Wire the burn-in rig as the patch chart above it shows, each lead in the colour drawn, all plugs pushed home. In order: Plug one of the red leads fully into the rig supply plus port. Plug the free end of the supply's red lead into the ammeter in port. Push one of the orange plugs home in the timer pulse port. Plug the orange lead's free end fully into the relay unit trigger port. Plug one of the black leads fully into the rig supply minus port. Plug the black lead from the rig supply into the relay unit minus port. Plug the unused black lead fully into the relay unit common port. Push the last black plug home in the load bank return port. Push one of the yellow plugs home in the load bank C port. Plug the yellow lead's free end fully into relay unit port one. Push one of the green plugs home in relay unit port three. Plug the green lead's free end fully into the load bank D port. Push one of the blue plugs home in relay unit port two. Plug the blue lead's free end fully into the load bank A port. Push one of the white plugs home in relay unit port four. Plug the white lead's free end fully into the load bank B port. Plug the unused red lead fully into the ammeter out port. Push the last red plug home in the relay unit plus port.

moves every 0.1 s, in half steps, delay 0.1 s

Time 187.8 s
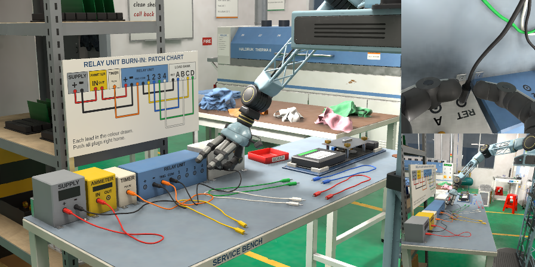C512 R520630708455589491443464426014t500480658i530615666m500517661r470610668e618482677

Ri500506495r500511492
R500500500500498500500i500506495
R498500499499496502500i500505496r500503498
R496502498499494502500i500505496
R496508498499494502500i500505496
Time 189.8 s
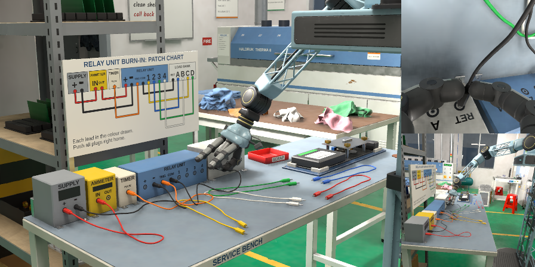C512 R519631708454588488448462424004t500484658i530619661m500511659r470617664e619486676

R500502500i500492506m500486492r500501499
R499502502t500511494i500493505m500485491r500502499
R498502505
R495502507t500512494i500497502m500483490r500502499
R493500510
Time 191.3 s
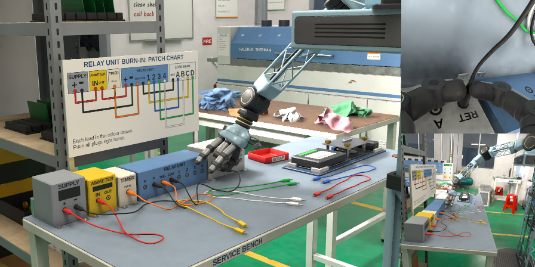C512 R518632710454588488448462424003t500486658i530602673m500511660r470606671e618488676

R499498502t500491501i500516489m500509500r500517488
Rt500490501i500515489m500511500r500515489
R501498498t500491501i500511492m500511501r500509493
R503498497t500496500m500505501
R509492495m500501500
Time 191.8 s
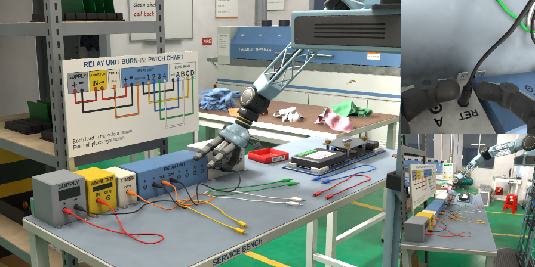C512 R518632710454588488448462424021t500477658i530622659m500521660r470624658e618488676

R516482494500504500500m500499500r500501499
R527464479500518500500t500501500
R537452460500534500500
R539456441501548498500r500502498
R534468432501556498500
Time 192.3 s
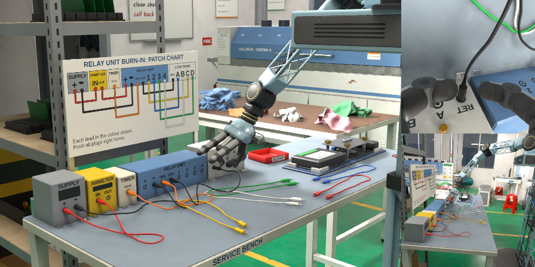C512 R523625706453588494439462430023t500476658i530623658m500522660r470623659e622476677

R524478432502560496500
R519484436502562496500
R514488438502564495500r500503497e358428475
R510492437501566494500
R506494437500566491500
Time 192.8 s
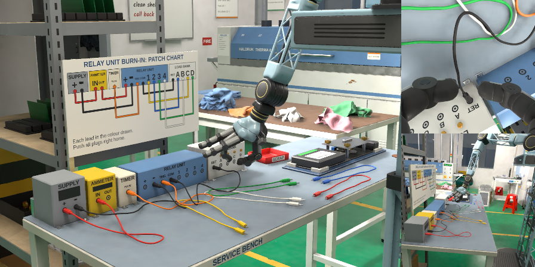C512 R530619690458589519411464471022t500476658i530623658m500522660r470623659e597449675

R501496437500568489500
R500498436500570489500e364484451
R498498436500572491500e379492451
R497500437498572490500e392496453
R494500438498572490500
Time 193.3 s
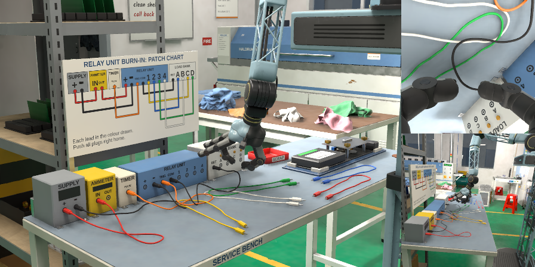C512 R532618675481591538409469528022t500476658i530623658m500522660r470622659e568443665

R491502437495572491500
R491502437494572493500e423502455
R490502439494572493500e443504466
R490504439493570495500
R488504438493570497500
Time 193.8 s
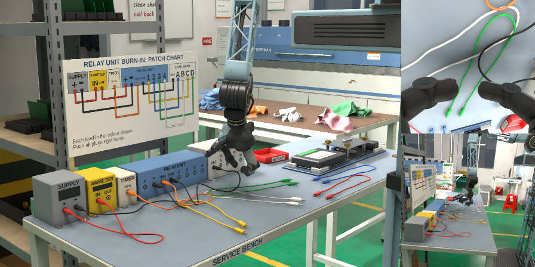C512 R533617661510592538442475578022t500476658i530623658m500522660r470622659e549443655

R486504437491572496500
R488502438490572498500
R488502438492572499500
R489504436491572500500
R486504433490572502500
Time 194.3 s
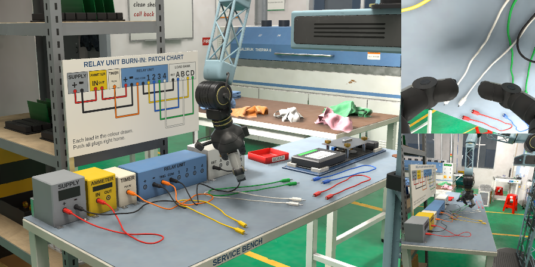C512 R532617645531593520499480598022t500476658i530623658m500522660r470622659e546445654

R488506433492572503500
R487506431492572503500
R487508425491572505500
R487512420493572506500
R490520415496570505500
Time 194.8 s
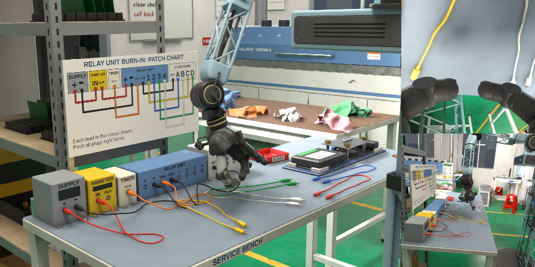C512 R531618627534594494557485580022t500476658i530623658m500522660r470622659e551450659

R489532410497564503500
R491538417497550503500
R494536443497528501500
R498526471
hold
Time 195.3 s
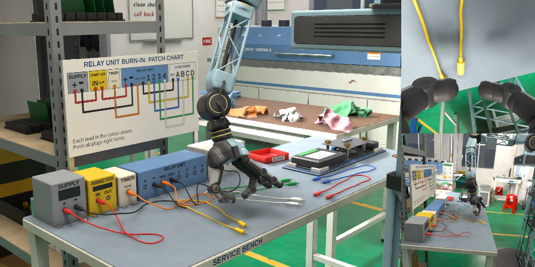C512 R529626607525594478588487545022t500476658i530623658m500522660r470622659e549457658

hold
hold
R498500499
hold
hold
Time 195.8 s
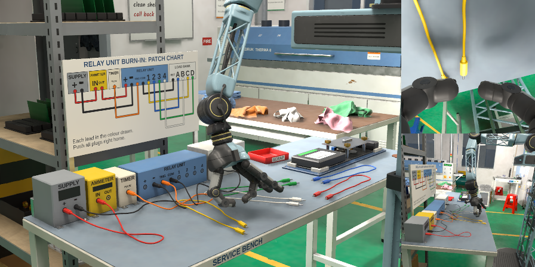C512 R529627606525594478589487545022t500476658i530623658m500522660r470622659e548459658

R503514499
R503530499t500501500m500498500r500502498
R503546499500498500500m500498499
R502550501t500505498i500499501m500492497r500500499
R503546499t500502500i500501499m500498500r500503497
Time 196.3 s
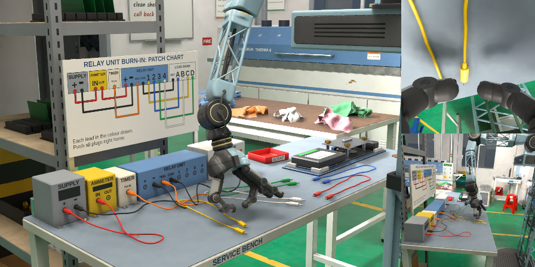C512 R529632606525594478588487545020t500477658i530623658m500521660r470622660e547464658

R503536499t500503498i500500499m500495498r500502498
R500524500t500499501i500502498m500502502r500505495
R502516501t500500501i500504496r500503497
Ri500503497r500503497
Ri500505496r500503497
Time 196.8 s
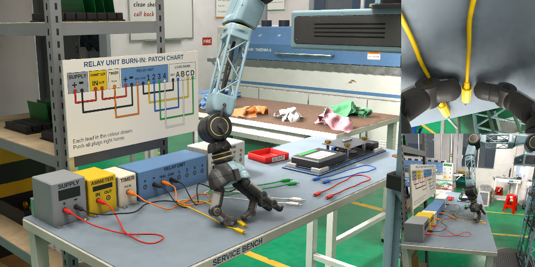C512 R529641606525594477588487546014t500480657i530621660m500518660r470619662e546472657

Rt500499501i500503497r500503497
Ri500505496r500503497
hold
Ri500503497r500505496
Rr500506495
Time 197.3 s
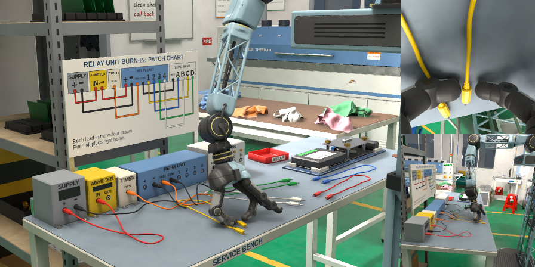C512 R529641606525594478588488546016t500480657i530624657m500518660r470615665e546471657

Rt500503501m500496500r500509492
Rt500505501m500495500
Rm500495500
Rt500504501m500495500
Rt500503500m500495500r500504496
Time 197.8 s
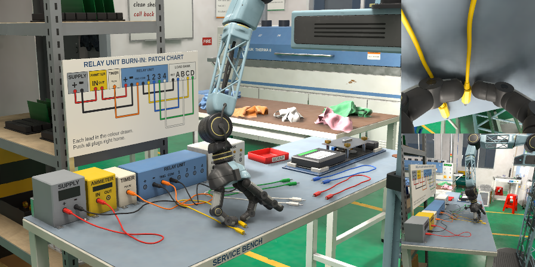C512 R529641606525594478588488546007t500484658i530625657m500514660r470621661e546471657

Rt500501500m500498500
Rt500502498i500498502m500494497r500503498
Rt500503498i500495505r500501499
Ri500493506
Ri500495504m500493497r500497502
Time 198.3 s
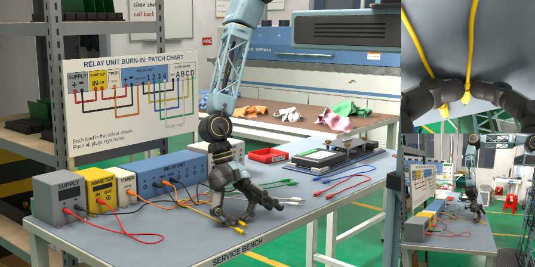C512 R529641606525594478588488546005t500484658i530622659m500512660r470621660e546471657

R502496501t500504498i500497502m500493496r500495504
R502490501i500496503m500492496r500493505
R500478500502500496500t500505497i500494504m500491495r500493505
R500468500506500492500t500506497i500492506r500492505
R500464500507500488500i500492505r500492505
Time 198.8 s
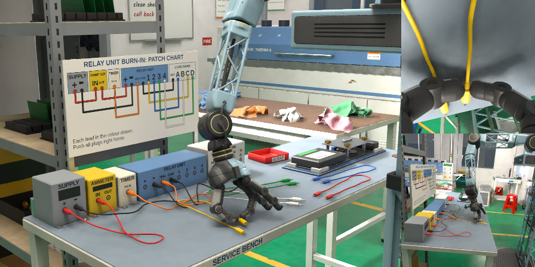C512 R529638606526594478588486545005t500484658i530614666m500512660r470613666e546469657

R498464499506500487500i500492505m500490495r500492505
R500472500505500489500t500507496i500492505m500488493r500492505
R502482501t500506497i500492505m500490495r500492505
R500492500i500492504r500491504
Rr500493503
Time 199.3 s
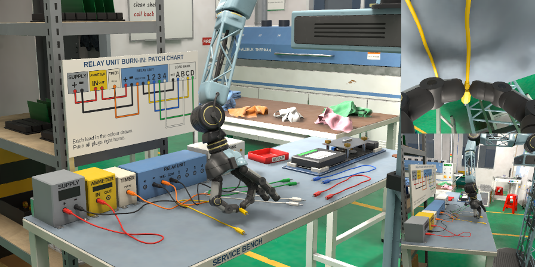C512 R530631606533593483587477545004t500484658i530602673m500512660r470601673e542463654

Ri500496502m500491495r500495502
Ri500497501
hold
R501496498
R501482498
R502460501500494500500e504462500
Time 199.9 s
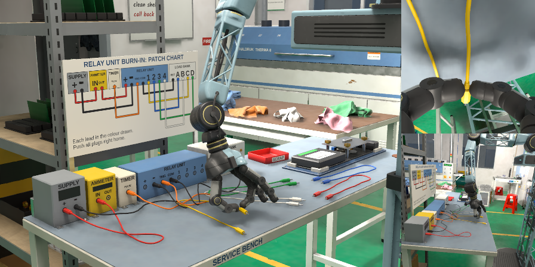C512 R530630606533593483587477545004t500484658i530595676m500512661r470595676e542463654

R509432519500476500500e506434496
R517414545500454500500e511414494
R520428574500438500500m500490494
R522458593501430498500t500508496m500488493
R521484597503428497500t500509495m500486492
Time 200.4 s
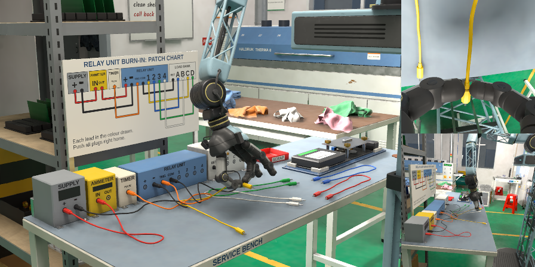C512 R533614617536593495567478571004t500484658i530595676m500511660r470595676e544447653

R519494591503426497500t500510494m500484491
R515498585504426500500t500511493m500483489
R518502584504426500500t500512493m500481488
R517506580506428501500
R515506576505428502500t500512492
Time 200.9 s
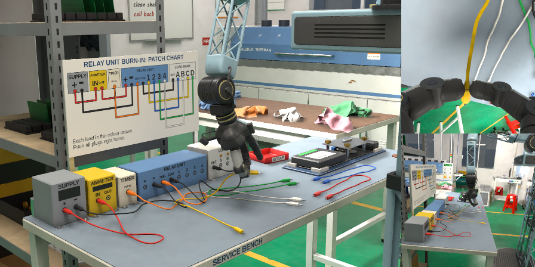C512 R537613640533592519511476596004t500484658i530595676m500511661r470595676e544441651

R513506574505426502500
R515504574504426502500
R515506574503426503500
R515506574502428505500e552500536
R516506573504428506500e568504545
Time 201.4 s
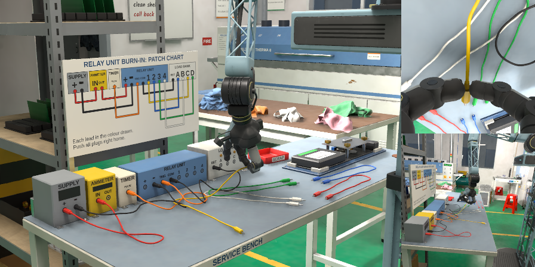C512 R540614659512592537452473584004t500484658i530595676m500511661r470595676e545438651

R516504573504428506500e584504552
R516506573502426505500e593506552
R515506574500426504500e606504553
R516506577499426506500e617506552
R516504579499428506500e628508552
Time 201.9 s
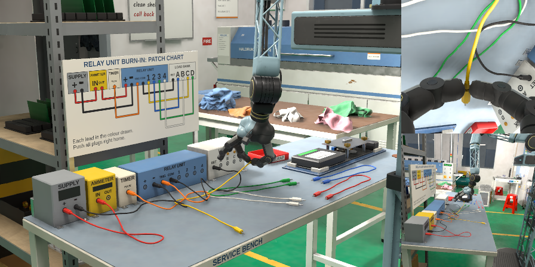C512 R543615677485592537413471539004t500484658i530595676m500511661r470595676e564438662

R519506576499432506500
R518506573498434505500
R516508568498440505500
R515506566498446505500
R515506561498450504500
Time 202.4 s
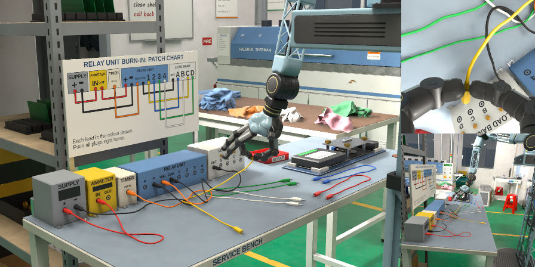C512 R546617695465591522406468486004t500484658i530595676m500511661r470595676e594441672

R516508564498452504500
R517512566498454504500
R518514569497456503500e648598502
R510524572499454502500e608612497
R495544572499452502500
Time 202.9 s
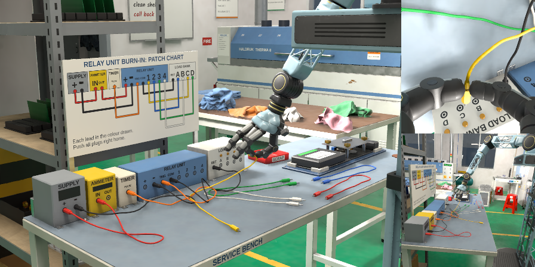C512 R549619711459591504420467450004t500484658i530595676m500511661r470595676e628457676

R482554560499460502500e502612501
R478548545499480502500
R474526528501494503500
R485516513
R494506508t500509494i500499501m500486491r500499501
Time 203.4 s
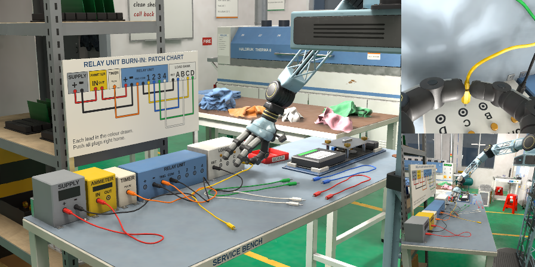C512 R545629722458591494434465433004t500484658i530595676m500511661r470595676e632480676

Rt500506496i500498501m500491495r500498501
Ri500499501r500499501
hold
hold
hold
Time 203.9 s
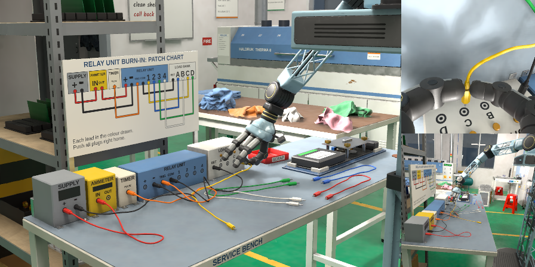C512 R544630723458591494434465433004t500484658i530594677m500512661r470594677e631482676

hold
R494500504
R489500510
R485500513
R487500514
R489502510
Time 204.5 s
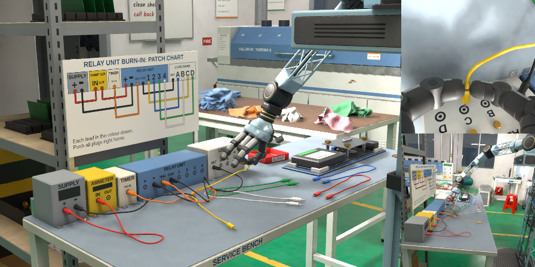C512 R542630725458591494434465433004t500484658i530594677m500512661r470594677e629483676

R490504509500498500500
R490502509499496497500
R492500509499496497500
R494498508499496497500
R496496509t500507496i500501499m500489493r500501499
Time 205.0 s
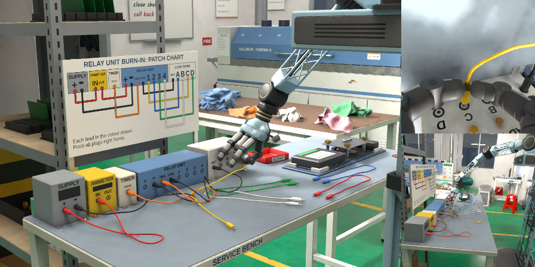C512 R540630727459591493435466432004t500484658i530594677m500512661r470594677e626485676

Rt500508495m500487492
R496498505t500509495m500485491
R497500503t500510494m500483490
Rt500511493m500482488
Rt500512492m500481487
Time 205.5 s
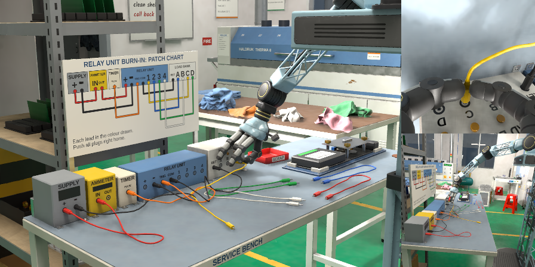C512 R539630728460591492435466432004t500484658i530595676m500512661r470595676e625485676

hold
R500500500
R497500501
R496500505
Rt500511493i500499500m500482489r500499500
R494498504t500512493m500481488
hold
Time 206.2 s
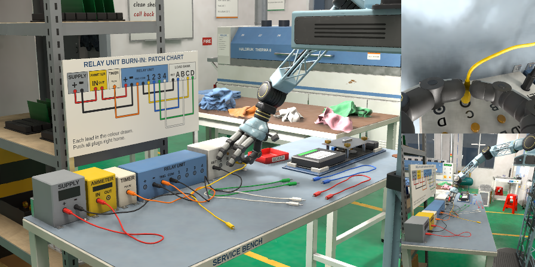C512 R539630728460591492435466432004t500484658i530595676m500512661r470595676e625486676

hold
hold
R499498502t500508495m500487492
R500498500t500502499m500497498
R500500500501496503500t500499500m500501500
R500500500502492505500
